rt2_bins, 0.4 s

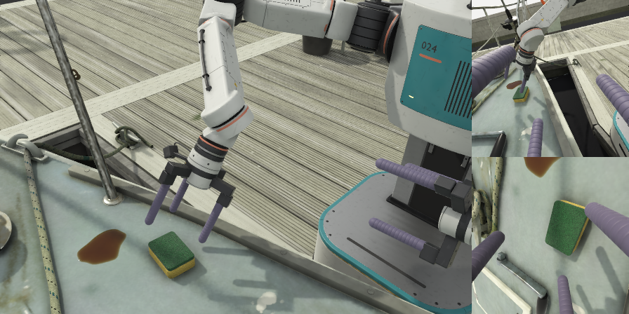R 708 -243 583, 55 -7 -83, -51 -82 -27, 116. L 514 93 763, -1 -100 -10, -100 1 1, 116. Camera 1066 308 1193, -57 -59 -57, -72 69 0

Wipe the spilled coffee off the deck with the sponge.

0 154 125 95 129 129 126 0 129 128 128 128 128 128 0
